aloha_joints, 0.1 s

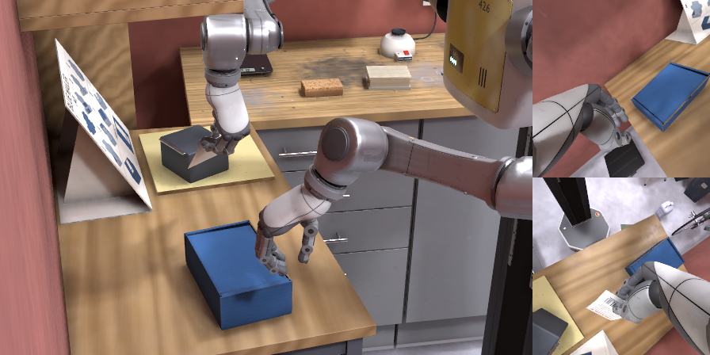R joints 78 41 -72 109 83 -92 -30, 596 -112 206, 26 -60 -75, -29 69 -66, 0, tips 17 44 134, 25 55 135, 6 57 134, -12 51 131. L joints 44 75 -56 129 54 -62 62, 563 271 171, -16 -10 -98, -97 18 14, 19, tips 16 -33 135, 25 -68 136, 6 -68 136, -11 -69 131. Torso joints 863. Base. Camera 896 1332 911, -23 -85 -47, -96 27 -1
[0.768, 1.310, -0.969, 2.259, 0.951, -1.080, 1.078, 0.18, 0.016, -0.033, 0.135, 0.025, -0.068, 0.136, 0.006, -0.068, 0.136, -0.011, -0.069, 0.131, 1.363, 0.717, -1.265, 1.905, 1.453, -1.598, -0.528, 0.00, 0.017, 0.044, 0.134, 0.025, 0.055, 0.135, 0.006, 0.057, 0.134, -0.012, 0.051, 0.131, 0.863, 0.000, 0.000, 0.000]

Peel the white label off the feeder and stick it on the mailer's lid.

[0.815, 1.299, -0.990, 2.224, 1.035, -1.051, 0.886, 0.16, 0.016, -0.034, 0.135, 0.025, -0.067, 0.136, 0.006, -0.068, 0.136, -0.011, -0.069, 0.131, 1.377, 0.671, -1.278, 1.907, 1.441, -1.595, -0.643, 0.00, 0.017, 0.055, 0.130, 0.023, 0.047, 0.132, 0.006, 0.054, 0.133, -0.012, 0.052, 0.131, 0.863, 0.000, 0.000, 0.000]
